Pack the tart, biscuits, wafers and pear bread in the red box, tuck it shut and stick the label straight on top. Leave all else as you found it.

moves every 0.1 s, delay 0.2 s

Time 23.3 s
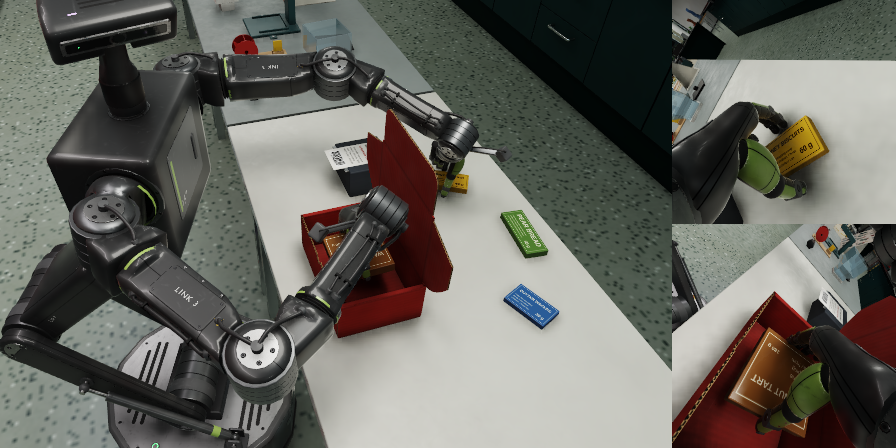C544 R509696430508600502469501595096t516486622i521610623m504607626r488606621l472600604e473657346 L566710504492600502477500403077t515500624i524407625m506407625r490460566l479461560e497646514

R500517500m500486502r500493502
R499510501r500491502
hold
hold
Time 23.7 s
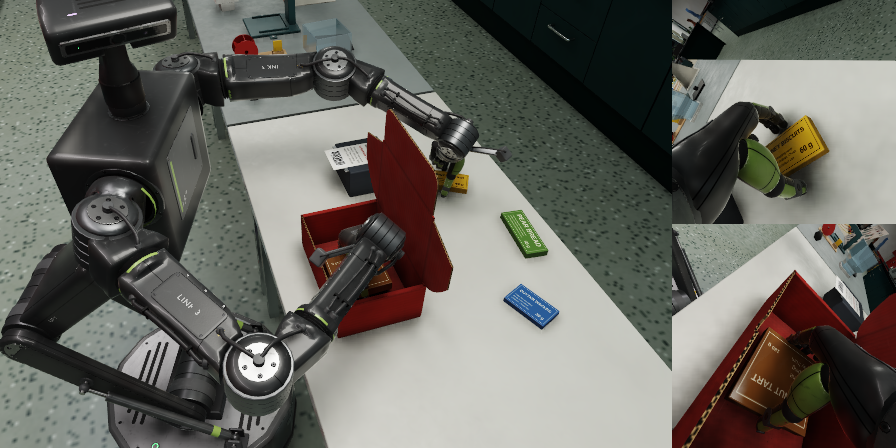C544 R509708429508600503469500595096t516486622i521610622m504607625r488607621l472600604e472664346 L566710504492600502477500403077t515499624i524407626m506407625r490460566l479461560e497646514

hold
R499500500t498511503i500491504m500494501r500496501 Lt500494500i500504500m500505500
Rt500501500i500501500m500501500r500501500
Rt500499500i500503499m500503499r500503499l500502499 Lm500505500
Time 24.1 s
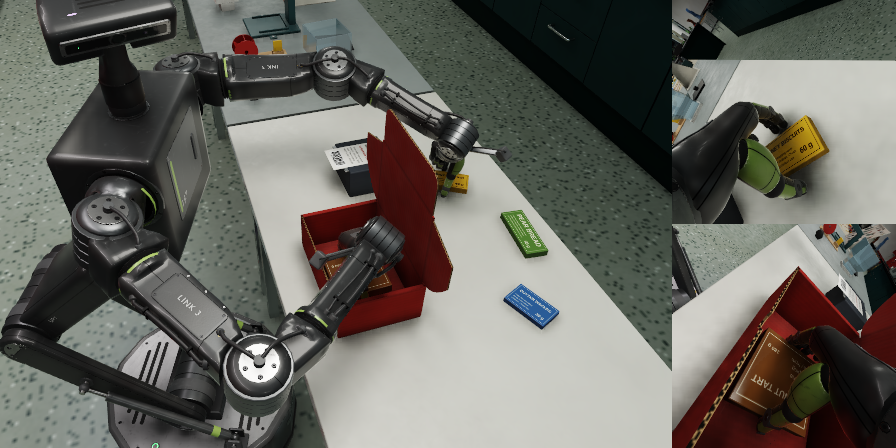C544 R509709429508600503469500595096t516486622i521610623m504606626r487606621l472600604e472664346 L566710504492600502477500403077t515499624i524407626m506407625r490460566l479461560e497646514

Rt500498499i500507496m500505497r500505498l500505497 Lt500494500i500505500m500505500
Rt500493497i500510493m500510493r500509495l500512492 Lt500494500m500505500
Rt498489493i500507494m500510493r500508495l500511492 Li500505500m500505500
Rt498493495i500503497m500506496r500507495l500508495 Lt501494500i500505500m500505500
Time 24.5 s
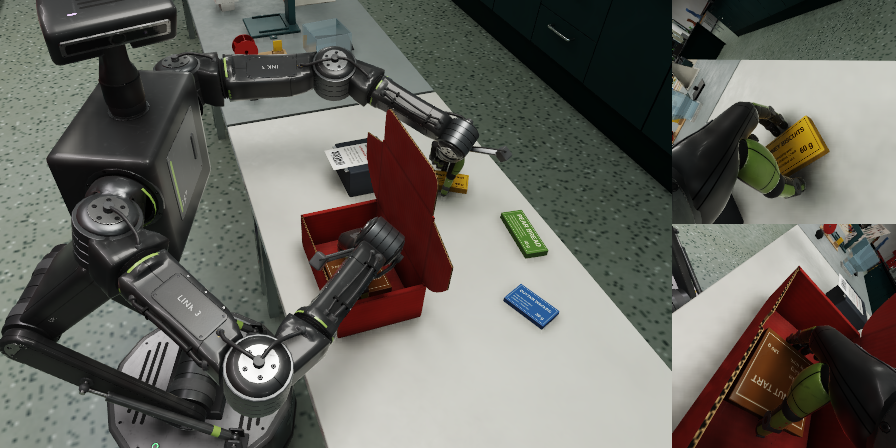C544 R509709429508600503469500595096t516483621i521612621m504609624r487609621l472602603e472664346 L566710504492600502477500403069t515496624i524410625m506413625r490460566l479461560e497646514

Rt499499498 Lt501494500i500505500m500505500
Rt501502500i500499501l500502499 Lt501494500i500506500m500505500
Lt501494500i500506500m500505500
Li500506500m500505499
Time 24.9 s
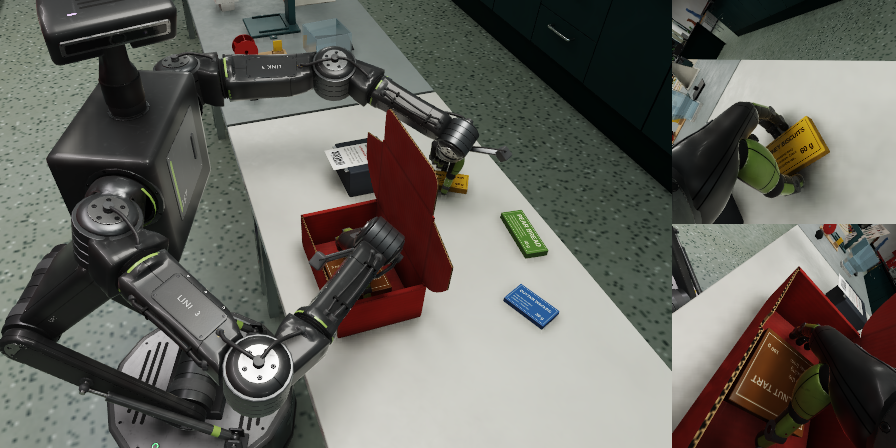C544 R509709429508600503469500595096t514474616i521619616m504618618r487618615l471614595e472664346 L566710504492600502477500403060t514491624i524413625m506420625r490460566l479461560e497646514

Lt500499500i500505500m500500499
Li500505500
Li500505500
Li500505500
Li500505500
